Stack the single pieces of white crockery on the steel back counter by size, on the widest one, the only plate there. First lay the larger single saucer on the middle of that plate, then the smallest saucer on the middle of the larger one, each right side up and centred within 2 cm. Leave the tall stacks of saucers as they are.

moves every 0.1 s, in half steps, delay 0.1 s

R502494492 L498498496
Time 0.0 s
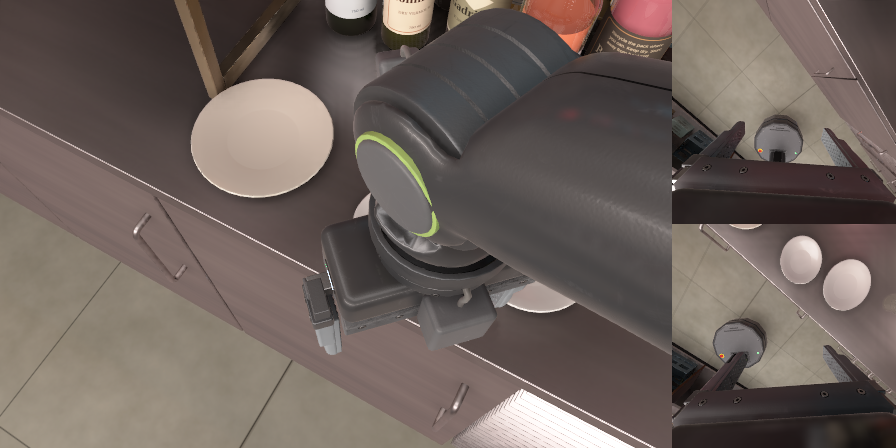C564 R512597281500600500596500527110e547506227 L375607314500600500596500527110e366576245

R504498492502498498500e510524492
R508504494504496494493e525562479
R512512496508494490500e527584479
R518518498510492486486
R522524501515488480500
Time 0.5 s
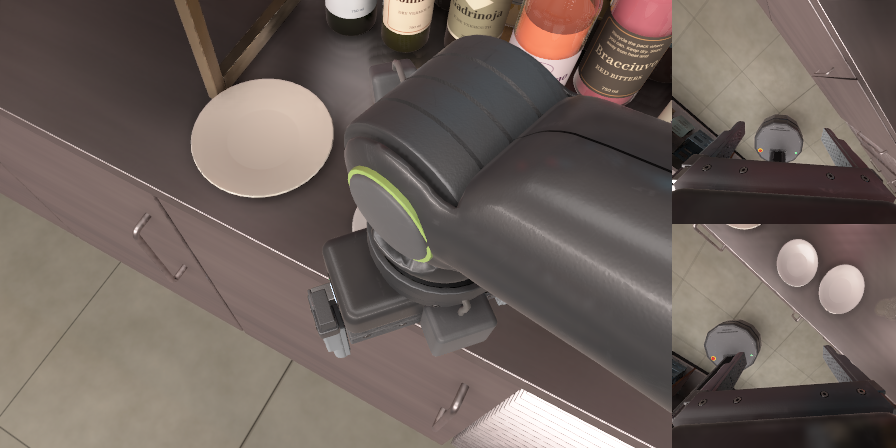C564 R514600281505600504595494530110e551517224 L375607314500600500596500527110e366576245

R524530505517486476480
R524532507519484477500
R526532509519484477493
R528532509519484475500
R526534509521484475493
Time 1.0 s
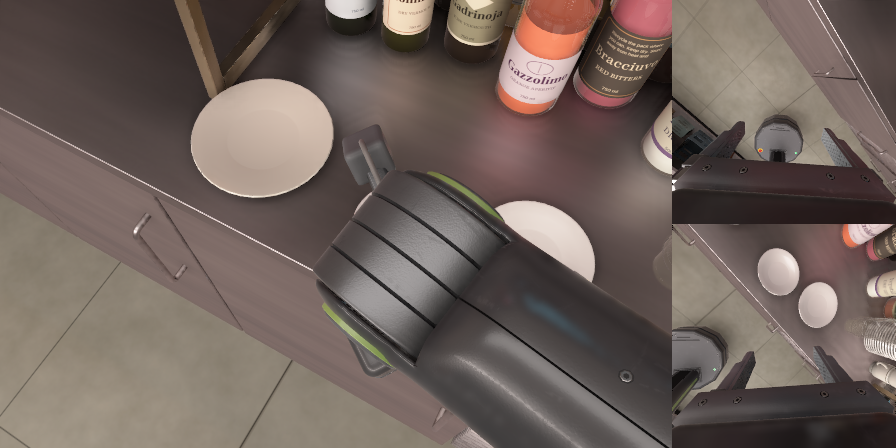C564 R521610284526594524585466541083e553544216 L375607314500600500596500527110e366576245

R524532509521484475500
R524532509519486475493
R524530509519486475500
R524530511519484475494
R524530511521484475500
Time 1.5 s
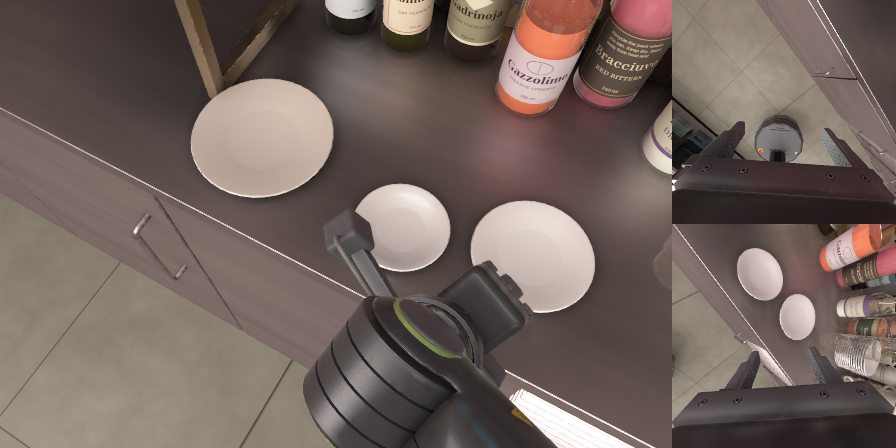C564 R528620288541580544567441544063e549568204 L375607314500600500596500527110e366576245

R524530509521484475493
R522530509519484475500
R522530511519484475493
R522530511521484475500
R520530509521484475493
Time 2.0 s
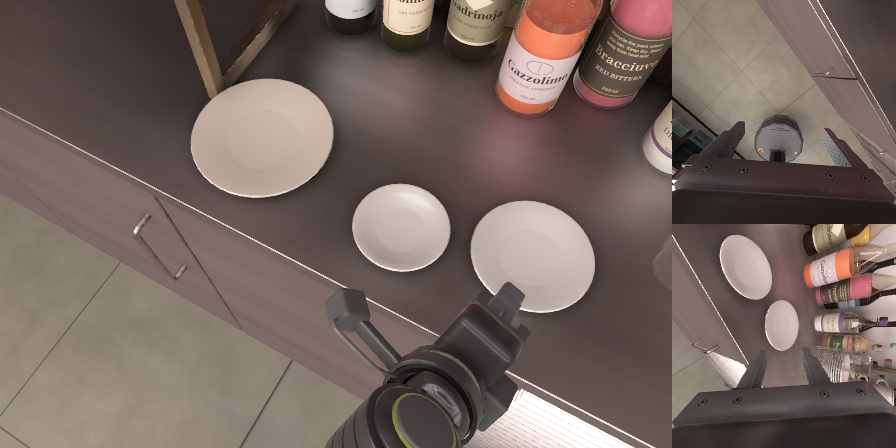C564 R534629291549559564544420540049e539585191 L375607314500600500596500527110e366576245

R520530509519484477500
R520530509519484477495
R520532511519486477500
R518536512517488480500
R514534512510490486500
